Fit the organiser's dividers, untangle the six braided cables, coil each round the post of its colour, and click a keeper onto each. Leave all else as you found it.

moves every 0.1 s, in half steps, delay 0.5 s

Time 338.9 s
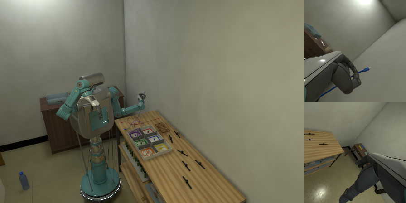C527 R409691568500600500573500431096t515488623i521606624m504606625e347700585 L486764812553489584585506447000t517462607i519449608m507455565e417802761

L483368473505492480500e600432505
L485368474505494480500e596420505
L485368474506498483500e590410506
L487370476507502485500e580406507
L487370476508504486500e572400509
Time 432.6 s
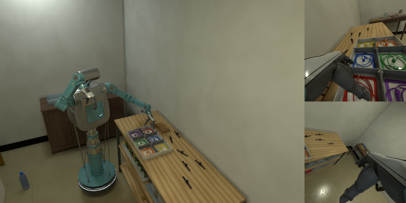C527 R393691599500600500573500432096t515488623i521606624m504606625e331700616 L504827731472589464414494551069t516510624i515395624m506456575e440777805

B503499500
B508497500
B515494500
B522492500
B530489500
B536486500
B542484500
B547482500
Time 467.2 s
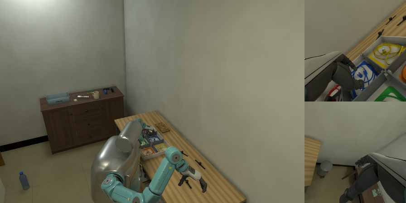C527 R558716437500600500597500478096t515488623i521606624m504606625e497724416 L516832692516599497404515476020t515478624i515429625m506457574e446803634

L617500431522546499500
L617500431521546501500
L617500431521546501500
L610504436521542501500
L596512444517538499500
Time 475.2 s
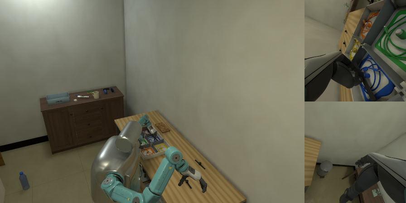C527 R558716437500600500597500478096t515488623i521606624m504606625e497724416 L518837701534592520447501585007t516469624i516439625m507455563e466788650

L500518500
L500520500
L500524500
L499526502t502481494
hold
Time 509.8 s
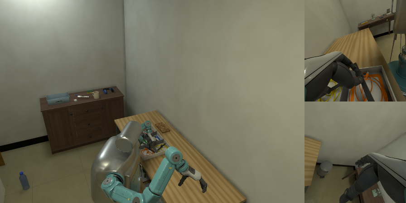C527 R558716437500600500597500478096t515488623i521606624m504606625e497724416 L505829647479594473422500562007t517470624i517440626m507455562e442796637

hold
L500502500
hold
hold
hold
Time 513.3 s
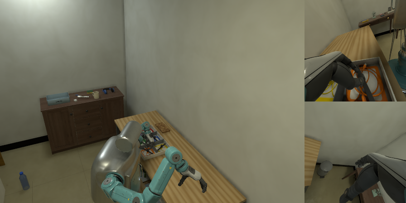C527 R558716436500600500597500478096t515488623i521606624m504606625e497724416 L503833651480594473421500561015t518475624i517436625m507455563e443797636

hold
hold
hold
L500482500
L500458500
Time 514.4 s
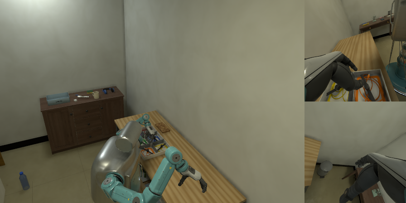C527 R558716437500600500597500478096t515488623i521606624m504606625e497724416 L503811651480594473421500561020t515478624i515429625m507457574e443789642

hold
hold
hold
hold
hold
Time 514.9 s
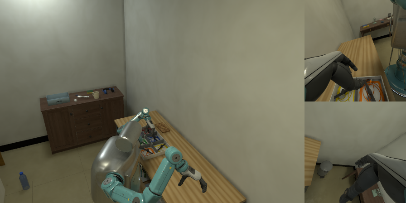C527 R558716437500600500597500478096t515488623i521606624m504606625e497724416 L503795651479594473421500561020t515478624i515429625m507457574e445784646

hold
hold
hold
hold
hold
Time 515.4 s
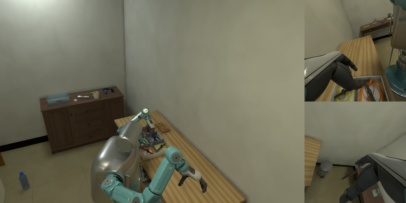C527 R558716437500600500597500478096t515488623i521606624m504606625e497724416 L503795651479594473421500561020t515478624i515429625m507457574e445783646

hold
hold
hold
hold
hold
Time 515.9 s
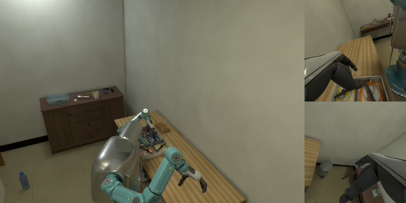C527 R558716437500600500597500478096t515488623i521606624m504606625e497724416 L503795651479594473421500561020t515478624i515429625m507457574e445784646

done
